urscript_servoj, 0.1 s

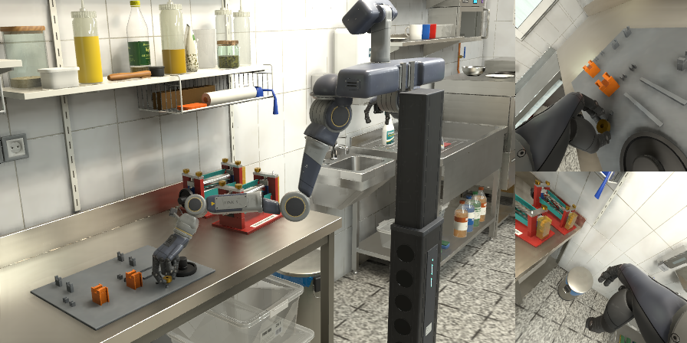R joints 99 52 -31 115 73 -115 -14, 282 -461 361, 0 0 -100, 100 1 0, 70, tips 15 4 124, 24 89 126, 6 89 125, -10 41 65, -22 39 59. L joints 66 30 -32 61 -12 -61 49, 399 629 29, -1 0 -100, -18 -98 0, 19, tips 15 -29 124, 23 -63 125, 6 -63 125, -10 -40 64, -21 -39 58. Torso joints 787. Base. Camera -821 1602 768, 63 -73 -26, -76 -65 -3
servoj([1.7258, 0.9012, -0.5483, 2.0064, 1.2760, -2.0105, -0.2469]) # right
rq_move(69) # right
set_thumb([0.015, 0.004, 0.124]) # right
set_index([0.024, 0.089, 0.126]) # right
set_middle([0.006, 0.089, 0.125]) # right
set_ring([-0.010, 0.041, 0.065]) # right
set_little([-0.022, 0.039, 0.059]) # right
servoj([1.1519, 0.5209, -0.5552, 1.0640, -0.2072, -1.0570, 0.8525]) # left
rq_move(205) # left
set_thumb([0.015, -0.029, 0.124]) # left
set_index([0.023, -0.063, 0.125]) # left
set_middle([0.006, -0.063, 0.125]) # left
set_ring([-0.010, -0.040, 0.064]) # left
set_little([-0.021, -0.039, 0.058]) # left
set_torso([0.787])
set_base([0.000, 0.000, 0.0000])

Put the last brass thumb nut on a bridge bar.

servoj([1.7270, 0.9009, -0.5477, 2.0057, 1.2765, -2.0107, -0.2485]) # right
rq_move(68) # right
set_little([-0.021, 0.039, 0.059]) # right
servoj([1.1767, 0.4899, -0.5443, 1.2132, -0.2016, -1.1654, 0.7972]) # left
rq_move(245) # left
set_thumb([0.017, -0.052, 0.116]) # left
set_index([0.022, -0.051, 0.121]) # left
set_middle([0.006, -0.052, 0.120]) # left
set_ring([-0.010, -0.040, 0.061]) # left
set_little([-0.020, -0.040, 0.056]) # left
set_base([0.000, 0.000, 0.0005])
